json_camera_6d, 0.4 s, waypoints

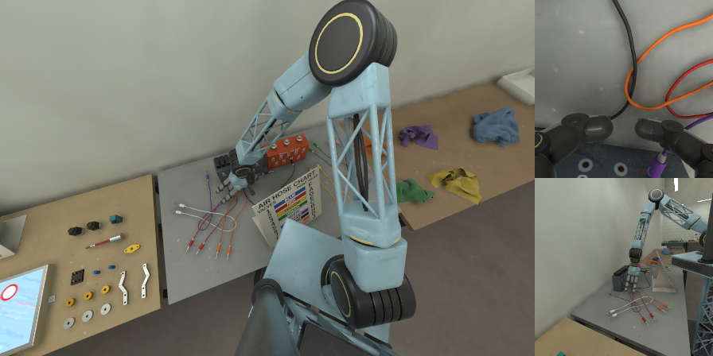R -124 44 925, -9 38 92, -87 42 -25, 22, tips 0 -23 158, 30 122 159, 0 22 160, -30 125 157. Camera 867, 0 -46 -89
{"arm": {"position": [-0.124, 0.044, 0.925], "rotation": [0.482, 0.825, -0.297, -0.872, 0.418, -0.255], "gripper": 0.022, "thumb": [0.000, -0.023, 0.158], "index": [0.030, 0.122, 0.159], "middle": [0.000, 0.022, 0.160], "ring": [-0.030, 0.125, 0.157]}}

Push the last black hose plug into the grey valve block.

{"arm": {"position": [-0.125, 0.055, 0.945], "rotation": [0.483, 0.823, -0.301, -0.872, 0.421, -0.248], "gripper": 0.022, "thumb": [0.000, -0.023, 0.158], "index": [0.030, 0.125, 0.156], "middle": [0.000, 0.022, 0.160], "ring": [-0.030, 0.125, 0.157]}}
